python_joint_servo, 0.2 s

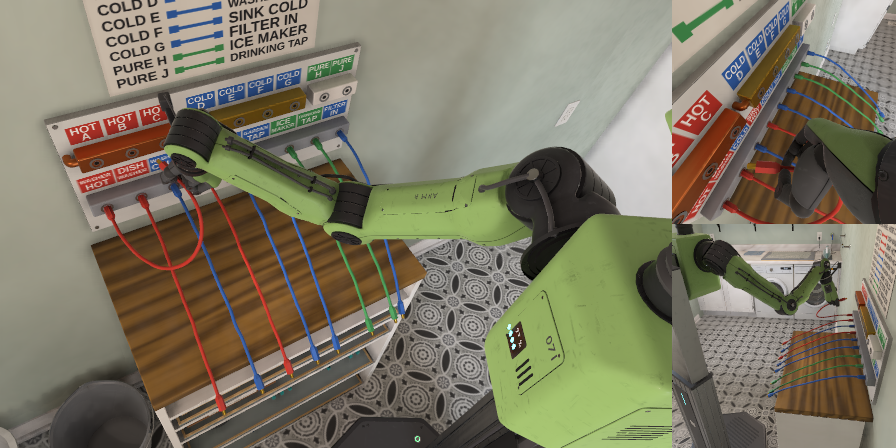R joints 37 24 84 -111 145, 599 -409 1155, 65 -6 -76, -67 -52 -54, 0, tips 17 37 106, 19 53 108, 6 45 63, -10 43 56. Torso joints 920. Base. Camera 407 214 1904, -12 -59 -80, -99 2 13
arm.servo_j([0.642, 0.414, 1.459, -1.935, 2.525])
arm.gripper.move(0.000)
arm.move_thumb(0.017, 0.037, 0.106)
arm.move_index(0.019, 0.053, 0.108)
arm.move_middle(0.006, 0.045, 0.063)
arm.move_ring(-0.010, 0.043, 0.056)
torso.move(0.920)
base.move(0.000, 0.000, 0.000)

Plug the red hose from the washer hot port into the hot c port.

arm.servo_j([0.764, 0.430, 1.213, -1.951, 2.613])
arm.gripper.move(0.001)
arm.move_thumb(0.021, 0.061, 0.089)
arm.move_index(0.024, 0.030, 0.089)
